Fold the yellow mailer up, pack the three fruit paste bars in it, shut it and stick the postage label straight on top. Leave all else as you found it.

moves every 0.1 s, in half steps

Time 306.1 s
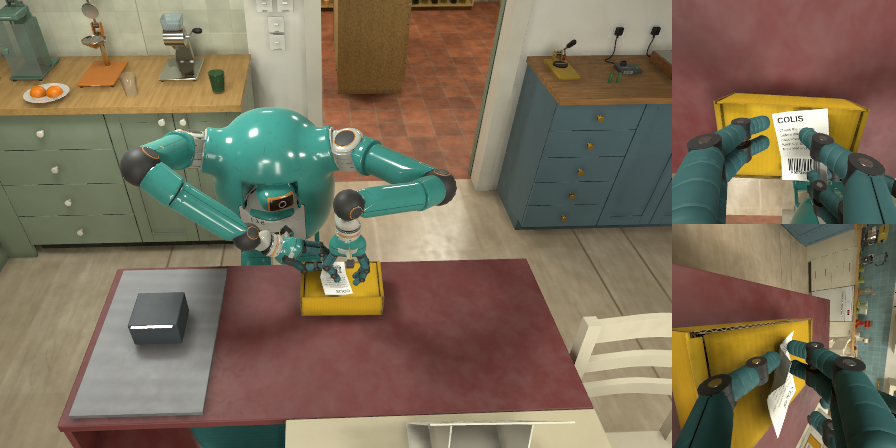C540 R492753510581555517556417501006t500488645i512511646m488511646e386675510 L507745489500600499400500498029t500524645i512478647m488477646e567705531

hold
hold
L500500500501500499500
hold
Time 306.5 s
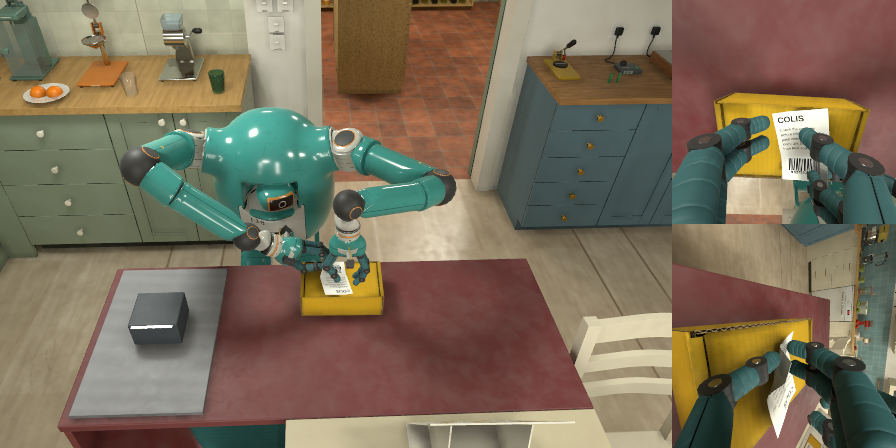C540 R492753510581556517556417501006t500488645i512511646m488511646e386675510 L507745489500600500400500498029t500524645i512478647m488477646e567705531

hold
hold
hold
hold
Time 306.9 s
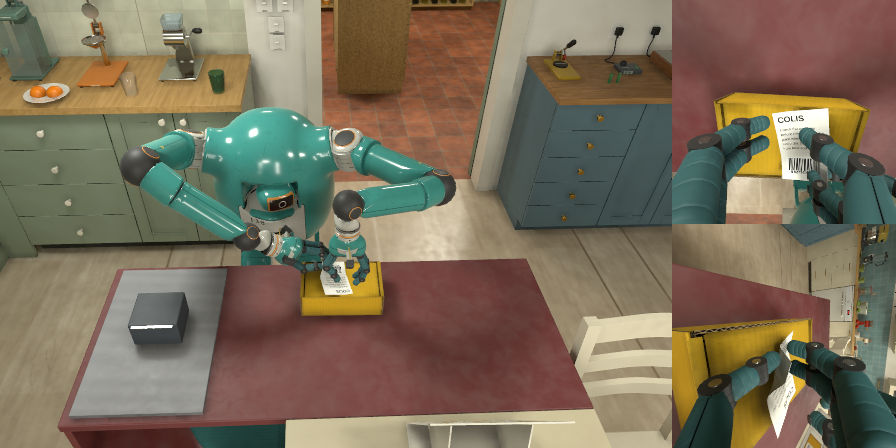C540 R492753510581556517556417501006t500488645i512511646m488511646e386675510 L507745489500600500400500498029t500524645i512478647m488477646e566705531

hold
hold
hold
hold
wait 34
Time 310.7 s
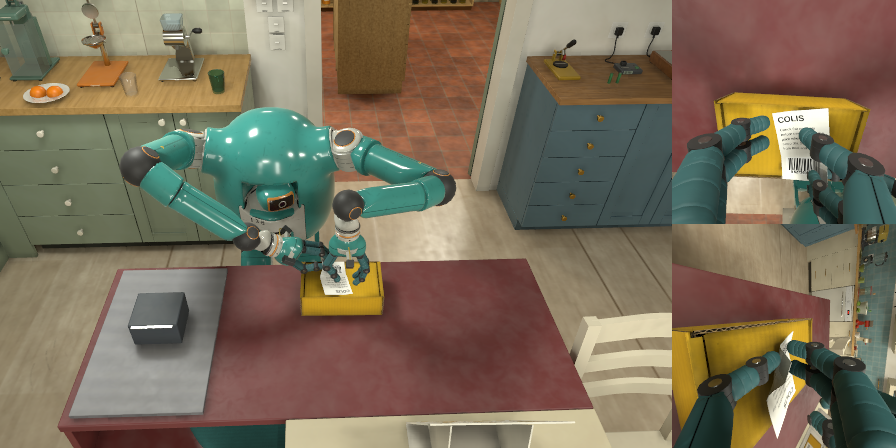C540 R492753510581555517556417501006t500488645i512511646m488511646e386675510 L507745489500600500400500498029t500524645i512478647m488477646e566705531

hold
hold
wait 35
R509500510500512500500
R516500521500524500500
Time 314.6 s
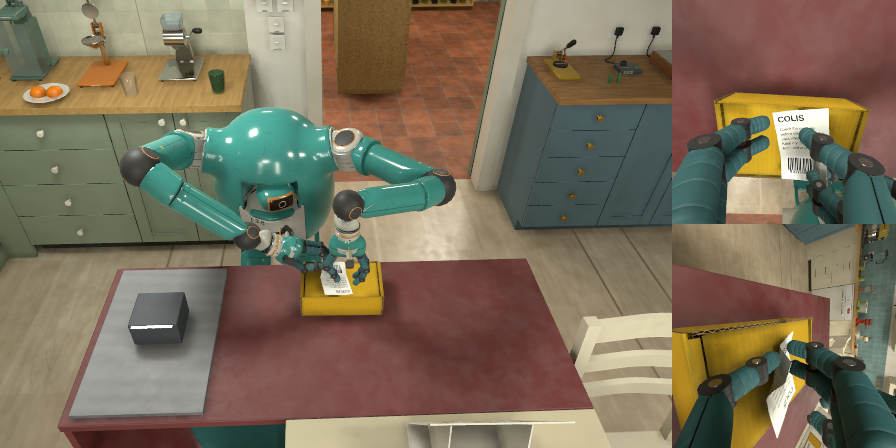C540 R493753511582555515556417499006t500488645i512511646m488511646e385677510 L507745489500600500400500498029t500524645i512478647m488477646e566705531

R517502525501528501500
R514502522500526500500
R509500513500516500500
hold
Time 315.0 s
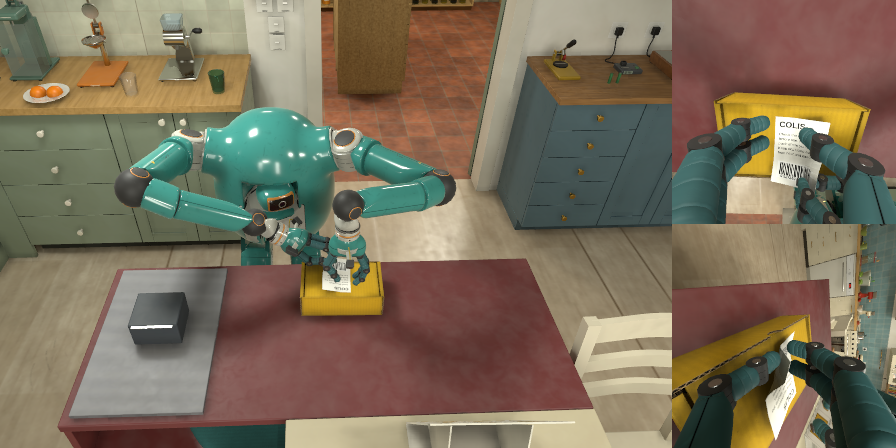C540 R496754515583556500556418490006t500488645i512511646m488511646e381688506 L507745489500600500400500498029t500524645i512478647m488477646e566705531

hold
hold
hold
hold
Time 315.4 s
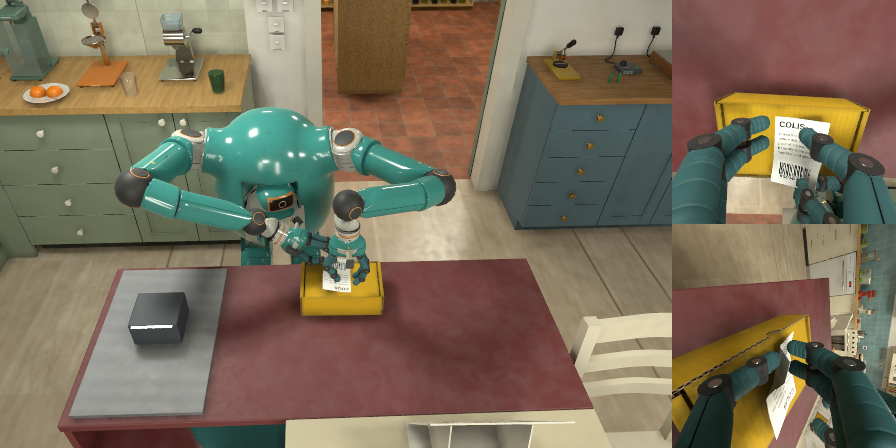C540 R496753515583556500556418490006t500488645i512511646m488511646e381688506 L507745489500600500400500498029t500524645i512478647m488477646e566705531

hold
hold
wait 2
R500500494
R500498492
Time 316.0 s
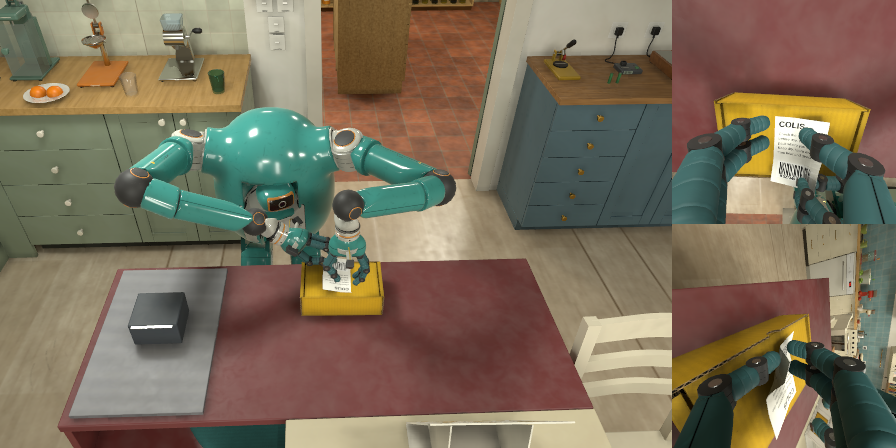C540 R496753515583556500556418490006t500488645i512511646m488511646e381688506 L507745489500600500400500498029t500524645i512478647m488477646e566705531

R499498490
R498500491500498500500
hold
R500500497
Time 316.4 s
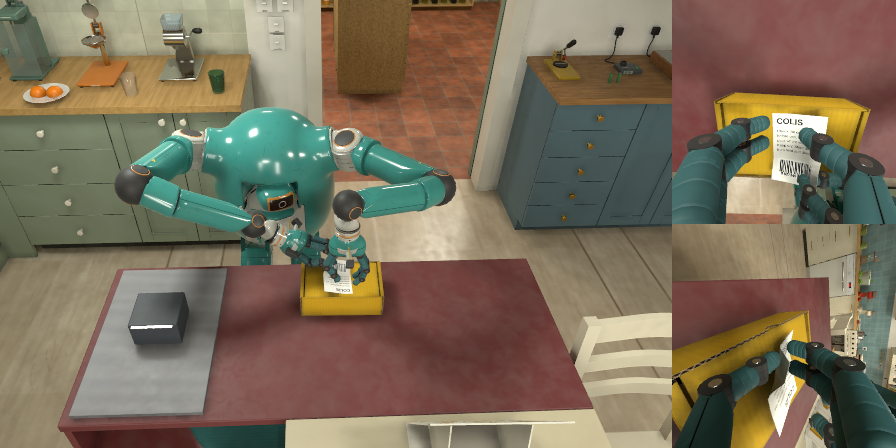C540 R496753513583556501556417490006t500488645i512511646m488511646e381686507 L507745489500600500400500498029t500524645i512478647m488477646e566705531

hold
hold
hold
hold
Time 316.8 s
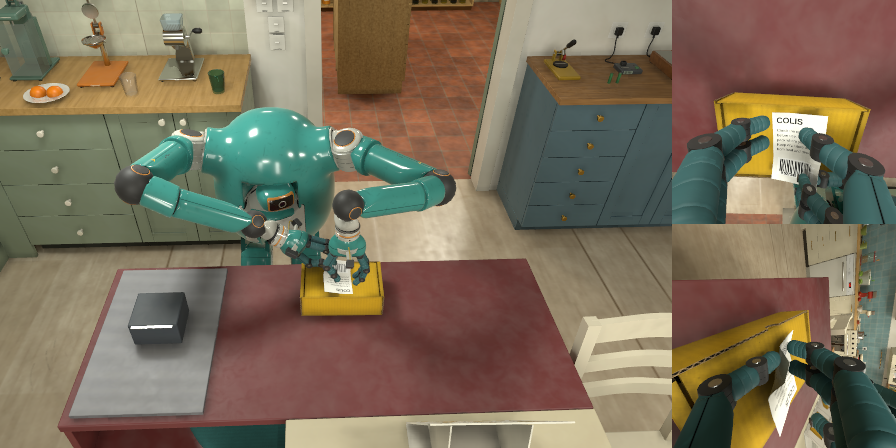C540 R496753513583556501556417490006t500488645i512511646m488511646e381686507 L507745489500600500400500498029t500524645i512478647m488477646e566705531

hold
hold
hold
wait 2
R501500501500502500500
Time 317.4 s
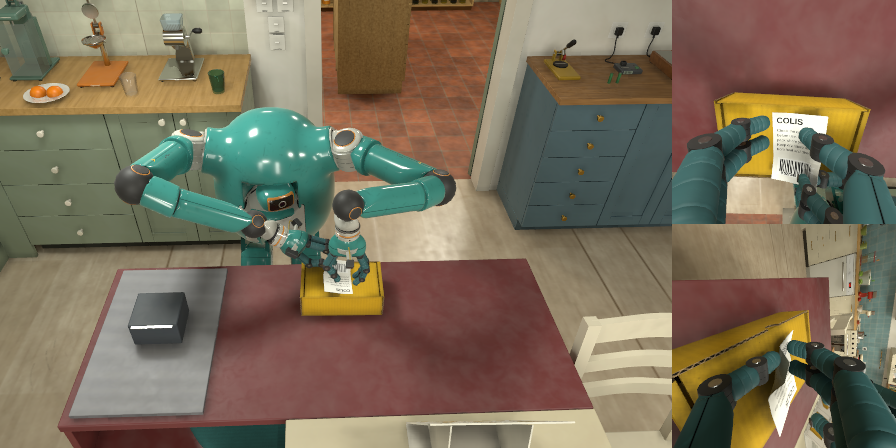C540 R496753513583556501556417490006t500488645i512511646m488511646e381686507 L507745489500600500400500498029t500524645i512478647m488477646e566705531

R503500503500506500500
R505500503500508500500
R505500503500506500500
R503500503500504500500
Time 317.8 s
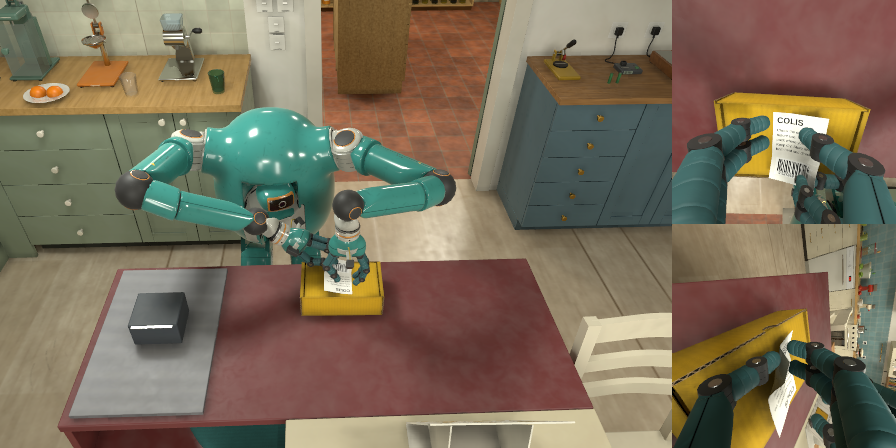C540 R497753514583556497555417488006t500488645i512511646m488511646e381689506 L507745489500600500400500498029t500524645i512478647m488477646e566705531

hold
hold
hold
hold
hold
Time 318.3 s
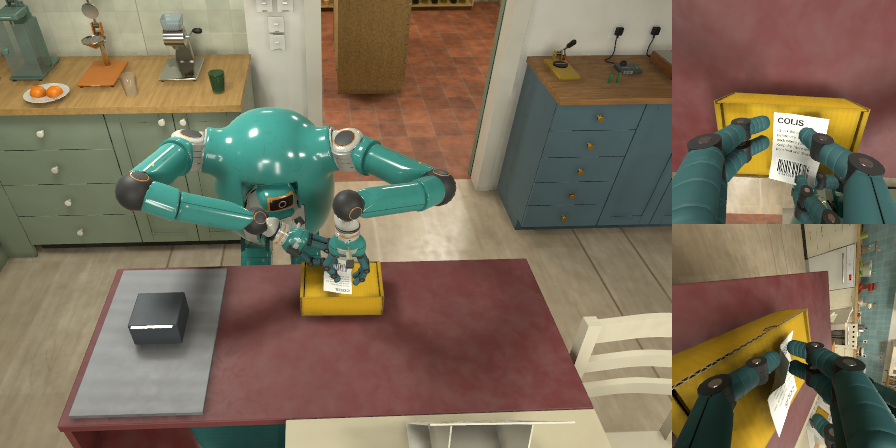C540 R497753514583556497555417487006t500488645i512511646m488511646e381690506 L507745489500600500400500498029t500524645i512478647m488477646e566705531

hold
hold
hold
hold
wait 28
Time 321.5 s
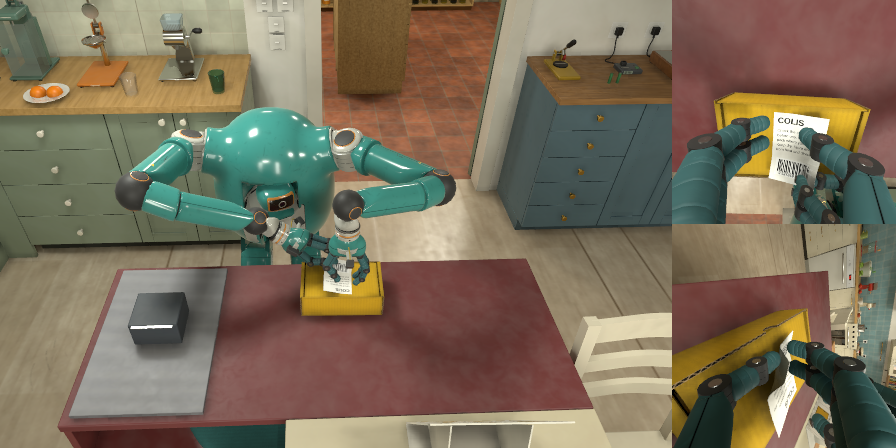C540 R497753514583556497555417487006t500488645i512511646m488511646e381690506 L507745489500600500400500498029t500524645i512478647m488477646e566705531

hold
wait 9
L499502501500500503500i500501500m500501500
L494508505499500511500t500498500i500502500m500502500
L487514509499500520500t500488496i500509497m500509497
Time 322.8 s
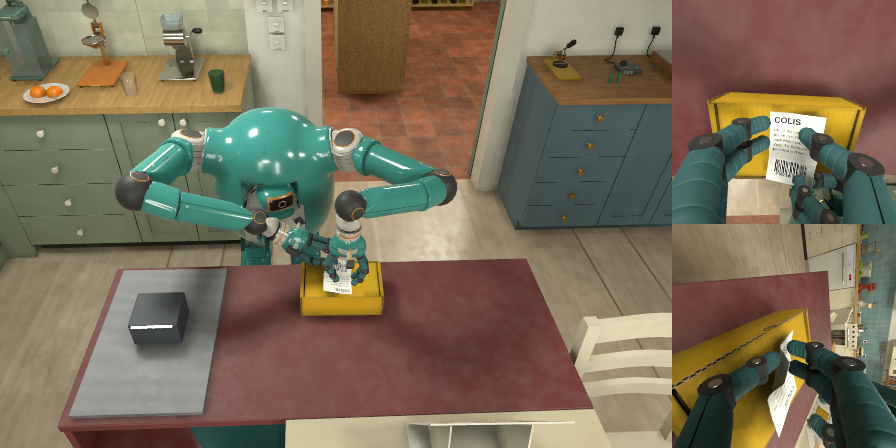C540 R497753514583556497555417487006t500488645i512511646m488511646e381690506 L506746490495600500400495498027t500523645i512479646m488479646e568705532

L485518510499500523500t500498500i500502500m500501500
L484520512500500524500t500489496i500509497m500509497
L485526510500500521500t500502502i500499501m500499501
L488530508499500517500t500494499i500505499m500505499
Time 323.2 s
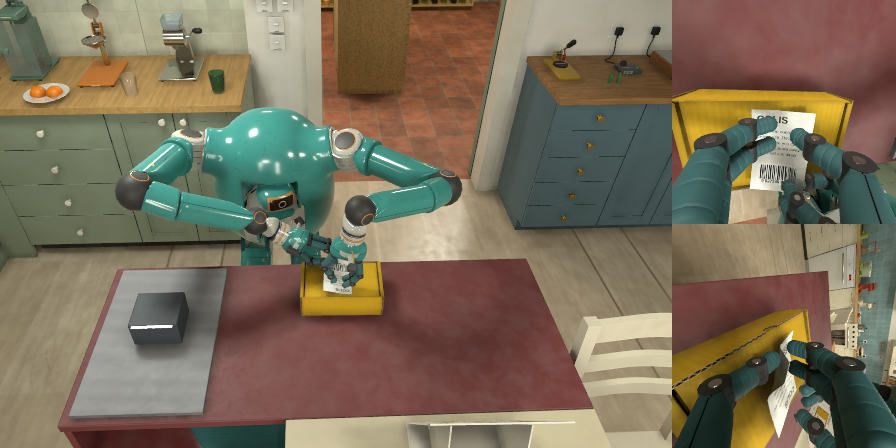C540 R497753514583556497555417487006t500488645i512511646m488511646e381690506 L502751492479598499402479498014t500516644i512485645m488484645e572709537

L494530505499500511500t500505503i500496502m500496502
L497528503m500497501
L500518500
Lm500499501
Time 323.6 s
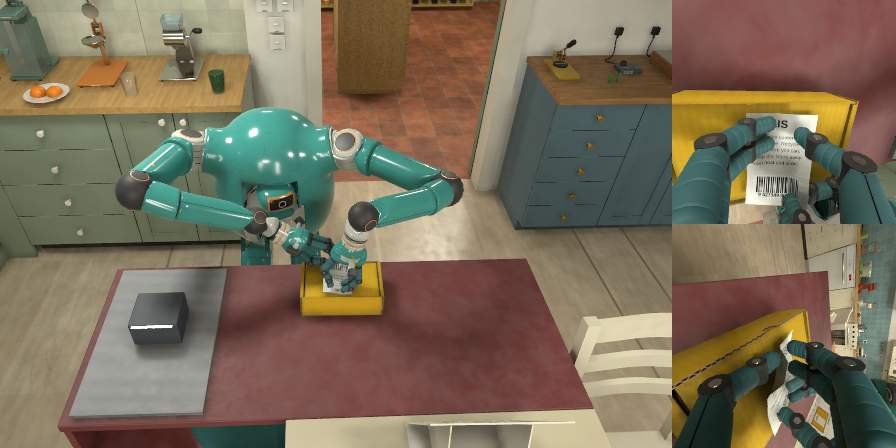C540 R497753514583556497555417487006t500488645i512511646m488511646e381690506 L501755493475597499403475498018t500519646i512484645m488483646e574712539

L500506500m500498501
Li500496502
Li500495502
Lm500497502
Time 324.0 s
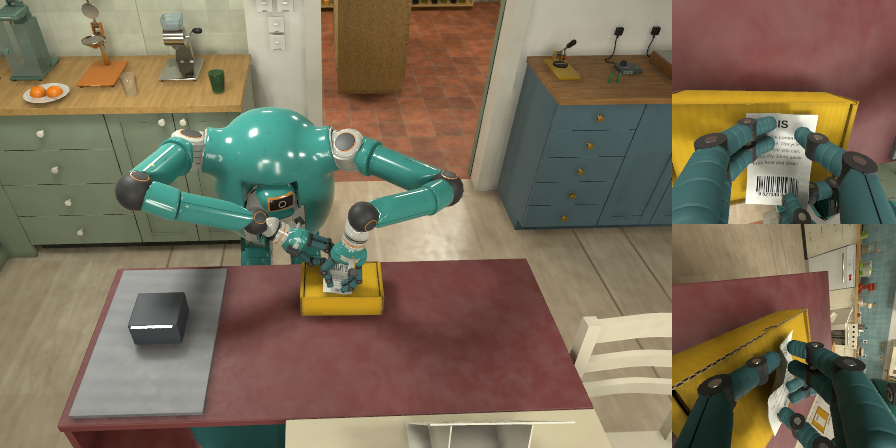C540 R497753514583556497555417487006t500488645i512511646m488511646e381690506 L501755493476597499403475498018t500519646i512484645m488483646e574712539

Li500494503
Lm500496502
Li500493503
hold
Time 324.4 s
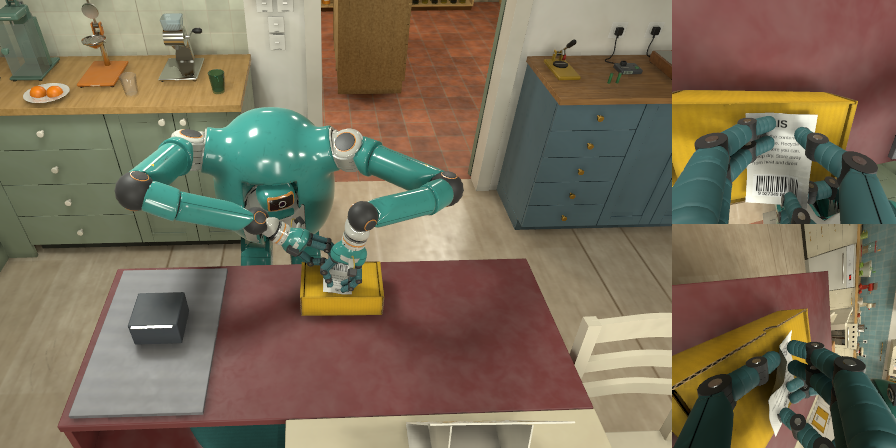C540 R497753514583556497555417487006t500488645i512511646m488511646e381690506 L501755493475597499403475498019t500519646i512484646m488483646e574712539

Li500493502
Li500492502m500496501
Lm500495502
hold
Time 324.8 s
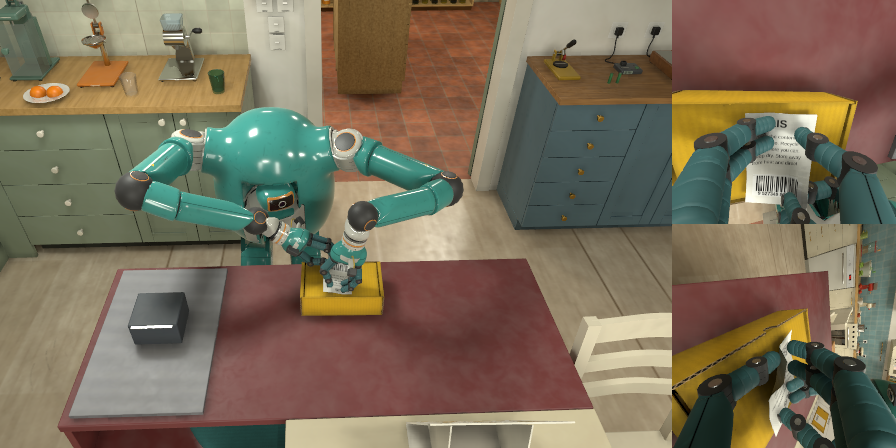C540 R497753514583556497555417487006t500488645i512511646m488511646e381690506 L501755493475597499403475498019t500519646i512483646m488482646e574712539

Li500491503
hold
hold
Li500491502m500495501
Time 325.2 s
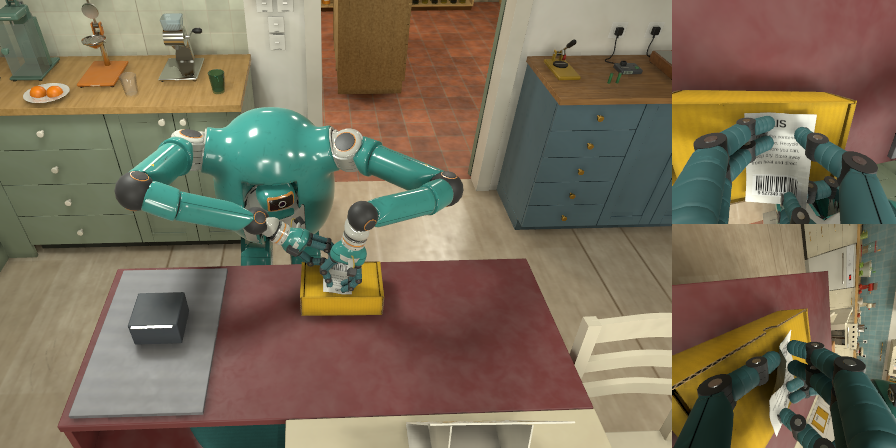C540 R497753514583556497555417487006t500488645i512511646m488511646e381690506 L501754493475597499403475498020t500519646i512483646m488482647e574712539

hold
hold
Li500491503
hold
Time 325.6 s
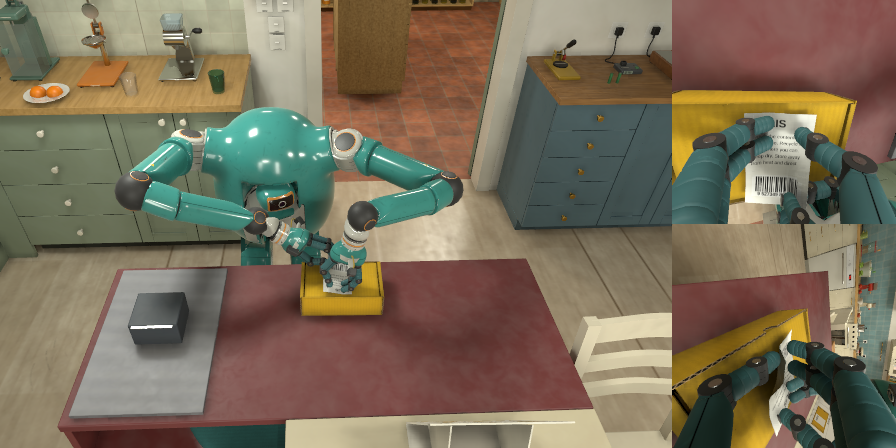C540 R497753514583556497555417487006t500488645i512511646m488511646e381690506 L501754493475597499403475498021t500519646i512482646m488481646e574712539

Li500490503
hold
hold
Lm500496502
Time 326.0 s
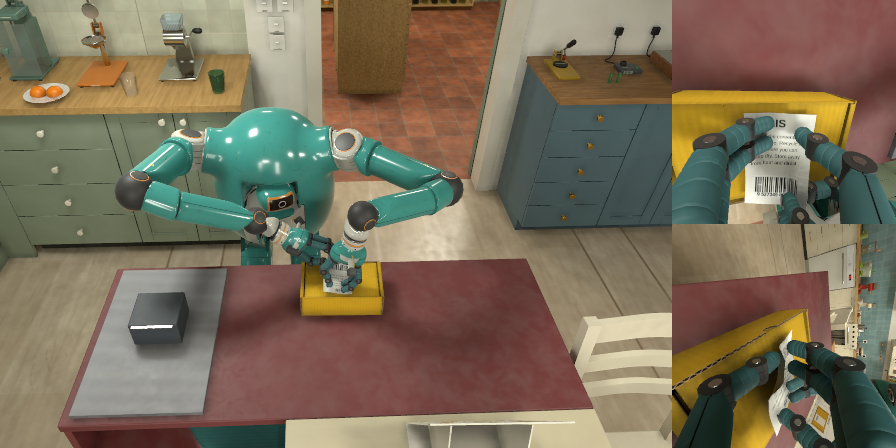C540 R497753514583556497555417487006t500488645i512511646m488511646e381690506 L501754493475597499403475498021t500520646i512482646m488481646e574712539

hold
hold
Li500490503
hold
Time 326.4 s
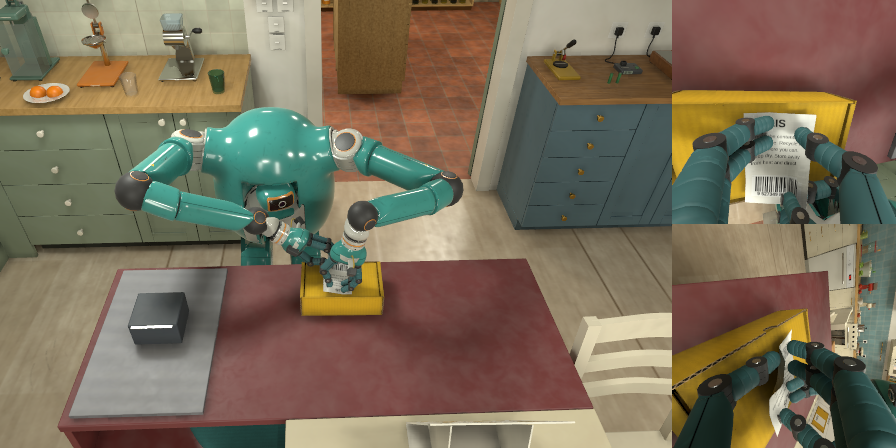C540 R497753514583556497555417487006t500488645i512511646m488511646e381690506 L501754493475597499403475498021t500520646i512482646m488481647e574712539

hold
hold
hold
L503510500503500497500i500490503
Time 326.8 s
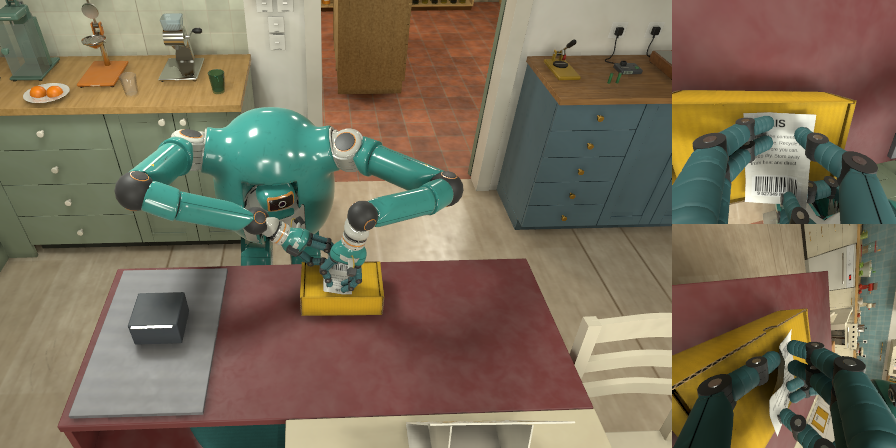C540 R497753514583556497555417487006t500488645i512511646m488511646e381690506 L501754493475597499403475499021t500520646i512482647m488481647e574712539

L500512500502500485500m500497501
L497514500503500473500
L497516500503500468500i500489503
L499516501502498469500
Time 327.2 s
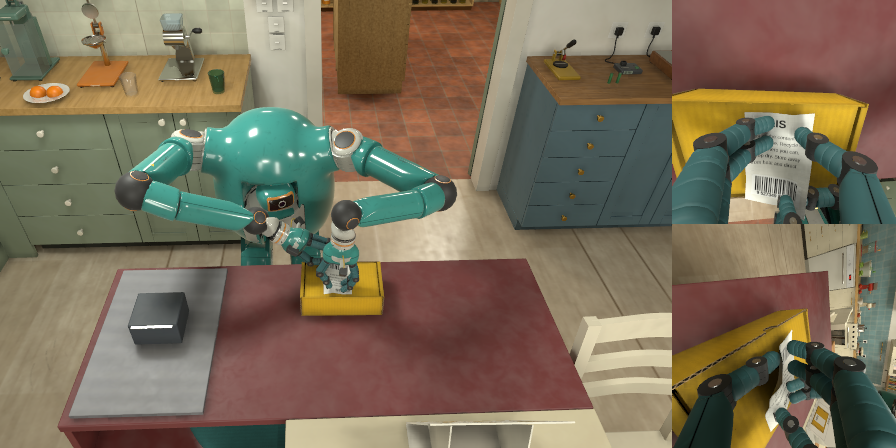C540 R497753514583556497555417487006t500488645i512511646m488511646e381690506 L500755493491600499400491499020t500520646i512482646m488482647e568711532

L500514508501498480500
L503514516i500489503
L504514523503500497500
L506514524
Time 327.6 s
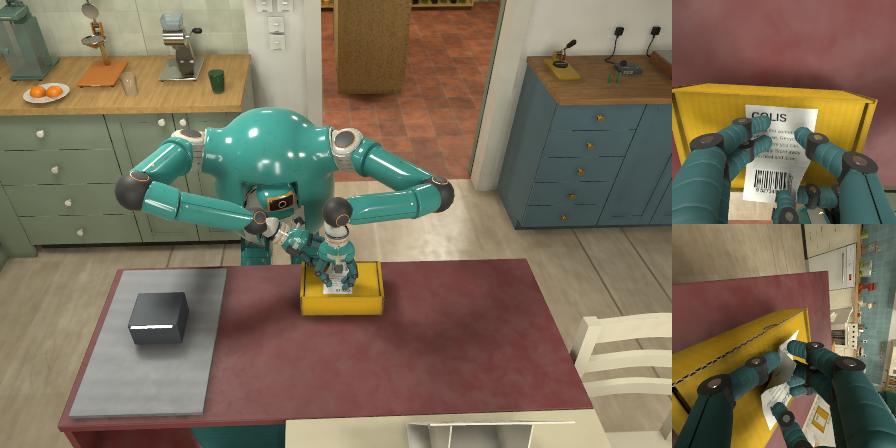C540 R497753514583556497555418487007t500487645i512511646m488511646e381690506 L500755495500600498400500498023t500520646i512478647m488480647e566710530

L505514517i500493502
Li500495502m500499501
Li500496501m500499500
L502514506t500500499i500497501
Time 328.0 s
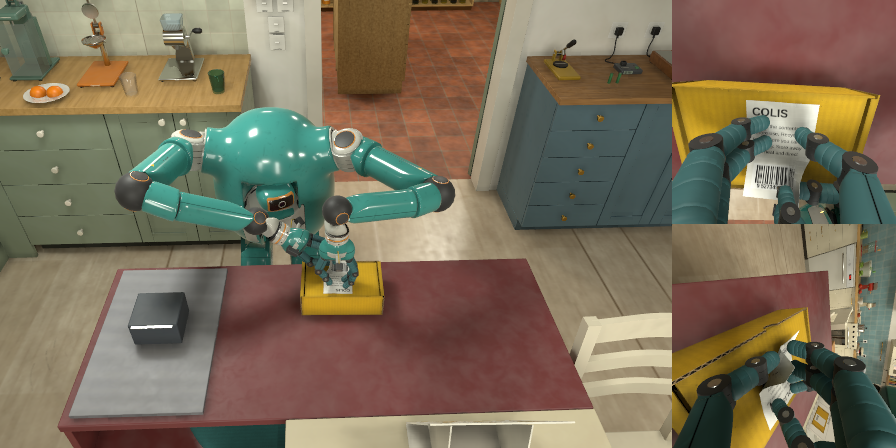C540 R497753514583556497555417487007t500487645i512511646m488511646e381690506 L500755496500600498400500498024t500520646i512477647m488480647e567710531

Li500498501
Lm500499500
Lt500497500i500502500m500502500
Lt500492498i500507498m500506498
